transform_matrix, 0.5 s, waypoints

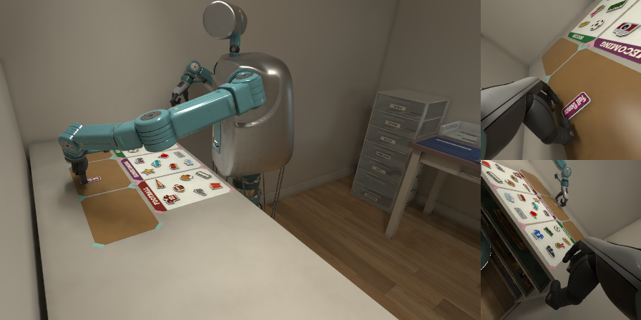R 286 -410 132, 0 0 -100, 76 65 0, 28, tips 16 17 106, 16 77 108, 6 43 74. L 626 135 12, 0 0 -100, -47 88 0, 21, tips 17 -22 106, 17 -72 107, 6 -44 74. Base. Camera 282 1113 535, -20 -89 -41, -98 19 7
right matrix: -0.648 0.762 0.003 0.286 0.762 0.648 0.004 -0.410 0.001 0.005 -1.000 0.132; gripper: 0.028; thumb: 0.016 0.017 0.106; index: 0.016 0.077 0.108; middle: 0.006 0.043 0.074
left matrix: -0.883 -0.470 0.001 0.626 -0.470 0.883 -0.002 0.135 0.000 -0.002 -1.000 0.012; gripper: 0.021; thumb: 0.017 -0.022 0.106; index: 0.017 -0.072 0.107; middle: 0.006 -0.044 0.074
base: 0.000 0.000 0.000

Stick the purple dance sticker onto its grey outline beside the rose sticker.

left matrix: -0.882 -0.470 0.005 0.625 -0.471 0.882 -0.004 0.135 -0.003 -0.006 -1.000 -0.005; thumb: 0.017 -0.023 0.107
